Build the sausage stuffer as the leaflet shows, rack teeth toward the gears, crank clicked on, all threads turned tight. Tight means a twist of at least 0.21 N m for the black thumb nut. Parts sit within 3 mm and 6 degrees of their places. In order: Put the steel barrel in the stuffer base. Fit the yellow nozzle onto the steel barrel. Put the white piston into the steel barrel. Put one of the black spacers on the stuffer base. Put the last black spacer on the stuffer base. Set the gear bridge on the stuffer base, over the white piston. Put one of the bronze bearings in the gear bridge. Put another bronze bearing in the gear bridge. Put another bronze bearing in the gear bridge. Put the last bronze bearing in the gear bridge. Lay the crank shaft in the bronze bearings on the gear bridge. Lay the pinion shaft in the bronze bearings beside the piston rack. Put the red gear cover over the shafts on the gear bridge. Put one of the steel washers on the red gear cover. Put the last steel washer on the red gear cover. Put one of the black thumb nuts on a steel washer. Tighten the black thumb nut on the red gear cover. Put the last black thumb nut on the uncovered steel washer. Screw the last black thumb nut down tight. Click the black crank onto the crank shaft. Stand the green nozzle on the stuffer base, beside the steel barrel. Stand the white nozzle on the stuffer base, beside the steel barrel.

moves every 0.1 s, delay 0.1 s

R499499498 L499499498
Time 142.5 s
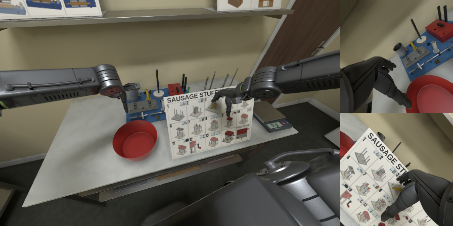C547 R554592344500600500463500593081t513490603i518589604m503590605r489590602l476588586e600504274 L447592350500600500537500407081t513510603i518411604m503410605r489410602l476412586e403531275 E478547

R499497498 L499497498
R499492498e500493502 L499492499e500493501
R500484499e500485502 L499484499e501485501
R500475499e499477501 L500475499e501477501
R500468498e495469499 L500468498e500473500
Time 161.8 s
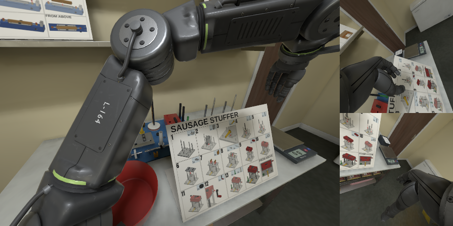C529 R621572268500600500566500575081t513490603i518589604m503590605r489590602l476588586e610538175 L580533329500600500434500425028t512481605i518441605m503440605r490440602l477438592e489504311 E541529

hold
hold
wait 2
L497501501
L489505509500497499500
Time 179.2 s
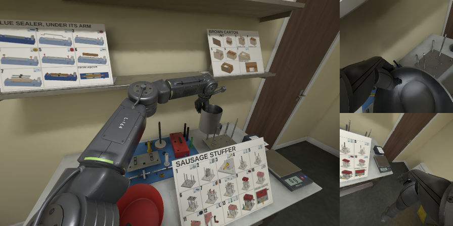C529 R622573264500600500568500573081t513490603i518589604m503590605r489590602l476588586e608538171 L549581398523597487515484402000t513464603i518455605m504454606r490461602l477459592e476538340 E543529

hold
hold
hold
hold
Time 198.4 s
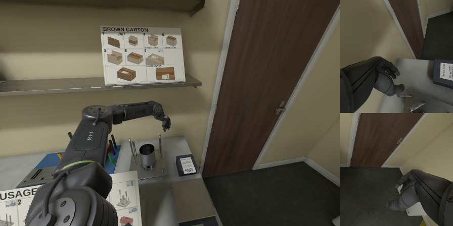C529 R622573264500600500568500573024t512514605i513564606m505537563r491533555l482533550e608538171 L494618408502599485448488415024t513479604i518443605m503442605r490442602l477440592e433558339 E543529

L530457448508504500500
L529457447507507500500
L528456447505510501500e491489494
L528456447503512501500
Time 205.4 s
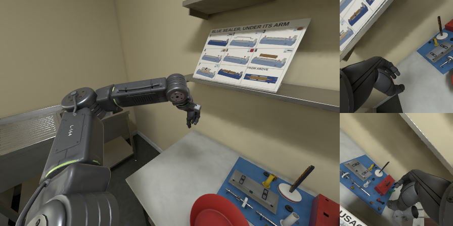C529 R622572265500600500568500573024t513514605i512564605m505537563r491533555l482533550e608538172 L522573356500600500432500427024t513479604i518443605m503442605r490442602l477440592e431542336 E543529

B502554544
B502547539
B502538531
B502527522
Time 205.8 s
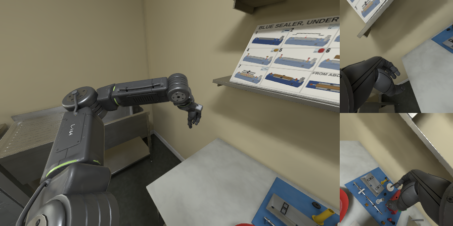C529 R623572263500600500568500573024t513514605i512564605m505537563r491533555l482533550e609538170 L523572355500600500432500427024t513479604i518443605m503442605r490442602l477440592e432541335 E543529

B501514511
B502508507
B506514514
B512527526
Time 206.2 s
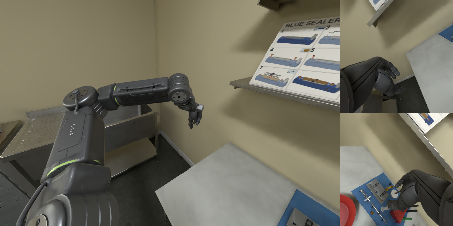C529 R623572263500600500568500573024t513514605i512564605m505537563r491533555l482533550e609539169 L524572355500600500432500427024t513479604i518443605m503442605r490442602l477440592e434541335 E543529

B516540536
B519550544
B521555550
B522556551
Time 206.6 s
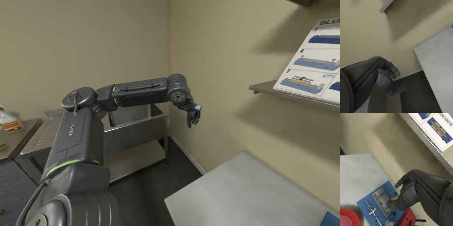C529 R622573265499600500568500573024t513514605i512564605m505537563r491533555l482533550e607538174 L522573357499600500432500427024t513479604i518443605m503442605r490442602l477440592e430542338 E543529

B520553548
B518547543
B514537534
B510524523
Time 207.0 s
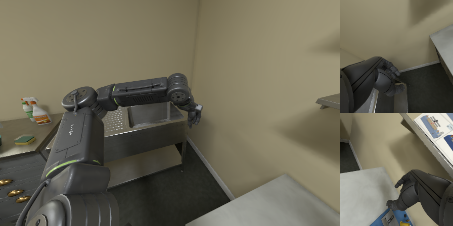C529 R623572263500600499568500573024t513514605i512564605m505537563r491533555l482533550e609538169 L523573355500600500432500427024t513479604i518443605m503442605r490442602l477440592e432541335 E543529

B505511511
hold
hold
hold
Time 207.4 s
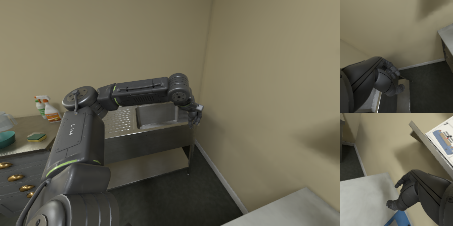C529 R623572263500600499568501573024t513514605i512564605m505537563r491533555l482533550e609539168 L524573354500600500432500427024t513479604i518443605m503442605r490442602l477440592e433541334 E543529

hold
hold
hold
hold
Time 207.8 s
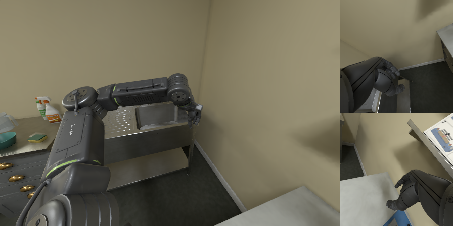C529 R623573264500600500568500573024t513514605i512564605m505537563r491533555l482533550e608538171 L523572356500600500432500427024t513479604i518443605m503442605r490442602l477440592e432541337 E543529

hold
hold
hold
hold
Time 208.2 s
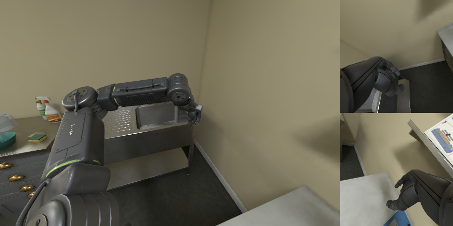C529 R623573264500600500568500573024t513514605i512564605m505537563r491533555l482533550e608538171 L523572356500600500432500427024t513479604i518443605m503442605r490442602l477440592e432541336 E543529

hold
R499501500 L499501500
R499505499e500505501 L499505499e501505500
R499512498e500512501 L499511498e501512500
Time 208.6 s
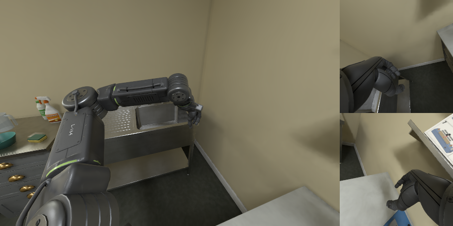C529 R623573264500600500568500573024t513514605i512564605m505537563r491533555l482533550e608538171 L523573356500600500432500427024t513479604i518443605m503442605r490442602l477440592e432541336 E543529

R499519498e500521501 L499519498e501521500
R499527499e501527501 L499527499e501527501
R499532499e501529501 L499533499e501529501
R499532499e501528501 L499532500e500529501
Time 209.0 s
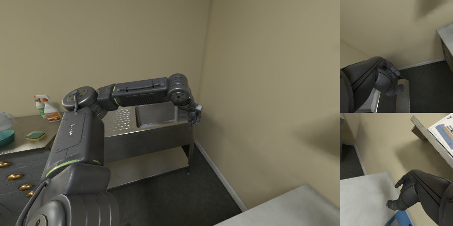C529 R623573264500600500568500573024t513514605i512564605m505537563r491533555l482533550e608538171 L523573356500600500432500427024t513479604i518443605m503442605r490442602l477440592e432541336 E543529

R499528499e500526501 L499528499e501526500
R499528499e500527501 L499527499e501527500
R499527499e500528501 L499527498e501528500
R499529499e501530501 L500529499e501529501
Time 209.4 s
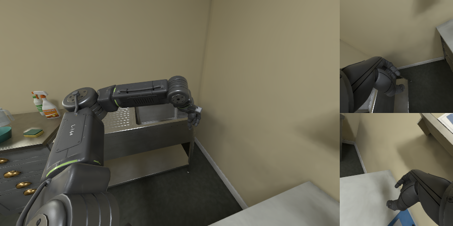C529 R623574264500600500568500573024t513514605i512564605m505537563r491533555l482533550e609539171 L523574356500600500432500427024t513479604i518443605m503442605r490442602l477440592e432542336 E543529

R500527499e501528501 L500527499e501528501
R500525499e500526501 L500524499e501526501
R499525499e500525501 L499524499e501526500
R499526499e500526501 L499526499e501527500
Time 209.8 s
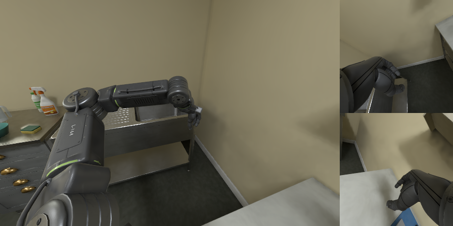C529 R623574264500600500568500573024t513514605i512564605m505537563r491533555l482533550e609539171 L523574355500600500432500427024t513479604i518443605m503442605r490442602l477440592e432542336 E543529

R499527499e500528501 L499528499e501528500
R499526499e500528501 L499527499e501528500
R499522499e500527502 L499522499e501526500
R499515499e500520502 L499515499e501520500
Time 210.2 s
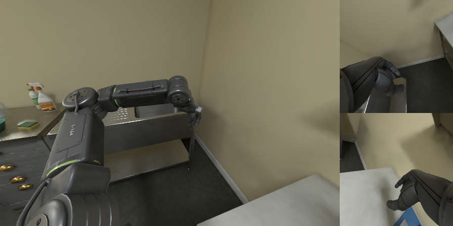C529 R623574264500600500568500573024t513514605i512564605m505537563r491533555l482533550e609539171 L523574356500600500432500427024t513479604i518443605m503442605r490442602l477440592e432542336 E543529

R499508499
hold
hold
hold
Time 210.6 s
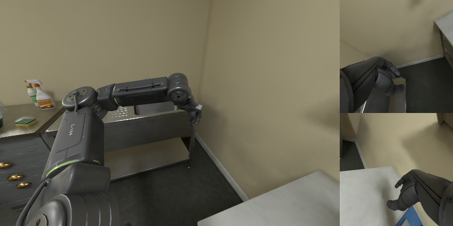C529 R623572264500600500568500573024t513514605i512564605m505537563r491533555l482533550e608538171 L523572355500600500432500427024t513479604i518443605m503442605r490442602l477440592e432541336 E543529

E495500
E479501
E452504
E420506
E389509
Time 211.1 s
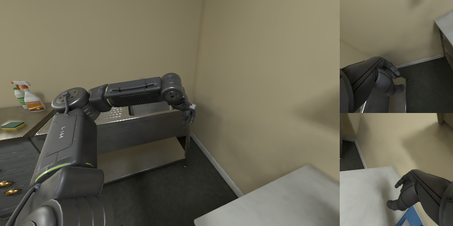C529 R620572273500600500562500578024t513514605i512564605m505537563r491533555l482533550e613538179 L514572357500600500438500422024t513479604i518443605m503442605r490442602l477440592e424541331 E538529

E365510
E350511
E344512
E348512
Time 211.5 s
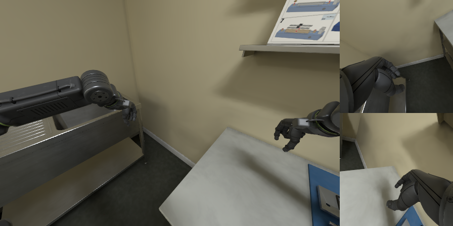C531 R581572328500600500515500599024t513514605i512564605m505537563r491533555l482533550e622538244 L448571348500600500485500401024t513479604i518443605m503442605r490442602l477440592e383540280 E508531

E362511
E385509
E415506
E450504
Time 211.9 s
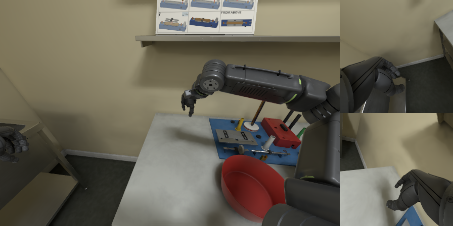C534 R509571359500600500455500589024t513514605i512564605m505537563r491533555l482533550e591537313 L389570297500600500545500411024t513479604i518443605m503442605r490442602l477440592e375539205 E473534

hold
hold
hold
hold
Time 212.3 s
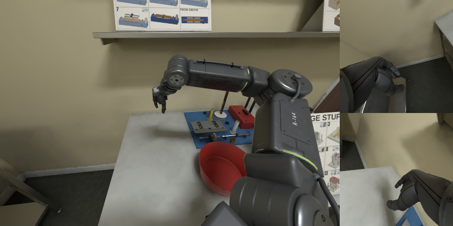C535 R487570359500600500440500580024t513514605i512564605m505537563r491533555l482533550e576536328 L379570278500600500560500420024t513479604i518443605m503442605r490442602l477440592e381539185 E463535

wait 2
R503497511502504502500
R505495524504509503500
R509492540505514505500
R512490551507518507500
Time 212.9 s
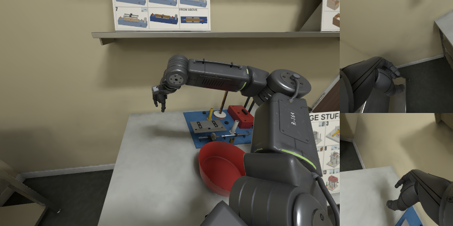C535 R487570362499600501443498582024t513514605i512564605m505537563r491533555l482533550e576537328 L379570278500600500560500420024t513479604i518443605m503442605r490442602l477440592e381539184 E463535

R515488557507521508500
R518488559507522509500e496499502
R521489558506523509500
R524490557504523509500
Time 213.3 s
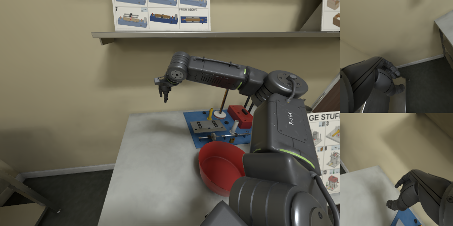C535 R491567379492599508462489592024t513514605i512564605m505537563r491533555l482533550e575537329 L379570277500600500560500420024t513479604i518443605m503442605r490442602l477440592e381539184 E463535

R528493555502524509500
R530496553501524509500
R531500553500524508500
R531505554499524507500e484498507
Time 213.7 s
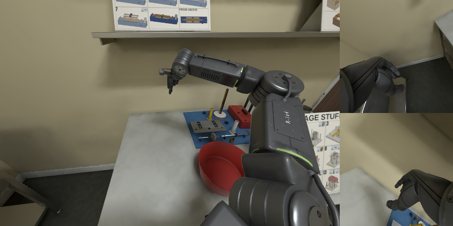C535 R499564398485598513488485598024t513514605i512564605m505537563r491533555l482533550e573538330 L379570277500600500560500420024t513479604i518443605m503442605r490442602l477440592e381539184 E463535

R528512555501524506500
R524519554504524505500
R522525547507524504500
R521530537508524504500
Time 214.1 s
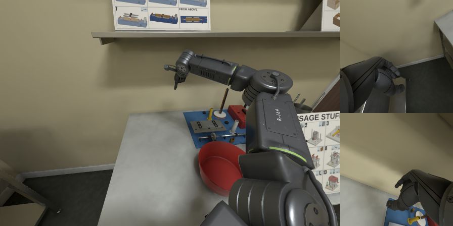C535 R508567416481597517515485598024t513514605i512564605m505537563r491533555l482533550e568537332 L379570277500600500560500420024t513479604i518443605m503442605r490442602l477440592e381539184 E463535

R523533524509524505500
R526535514509524506500
R530536504508524506500e505511501
R533536498506524506500e509512499
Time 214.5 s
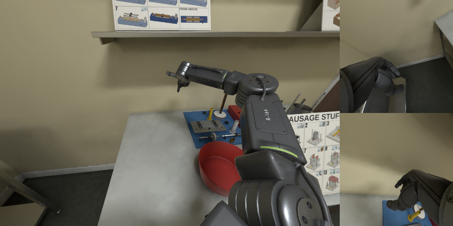C535 R515577426483594530541479589024t513514605i512564605m505537563r491533555l482533550e565541335 L379570277500600500560500420024t513479604i518443605m503442605r490442602l477440592e381539184 E463535

R537535493505524507500e512513498
R540535490504523508500e515515497 L500500499
R544534488503523508500
R547533487502523508500
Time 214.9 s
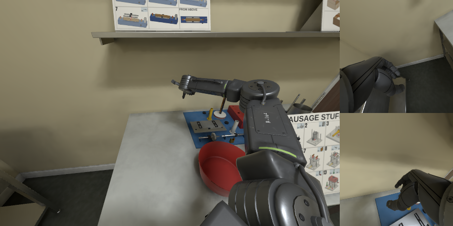C535 R527589425485590540565478573024t513514605i512564605m505537563r491533555l482533550e569546334 L379570277500600500560500420024t513479604i518443605m503442605r490442602l477440592e381539184 E463535

R550532487502524508500
R552532488503523508500
R554533490504523509500
R556534493505522509500
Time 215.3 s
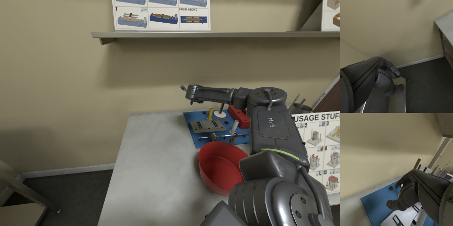C535 R542600422488588546583483553024t513514605i512564605m505537563r491533555l482533550e576551331 L379570277500600500560500420024t513479604i518443605m503442605r490442602l477440592e381539184 E463535

R557535497507522510500
R558536500509521510500
R556537505511519510500
R553537508513517510500e503519498 Le500499501
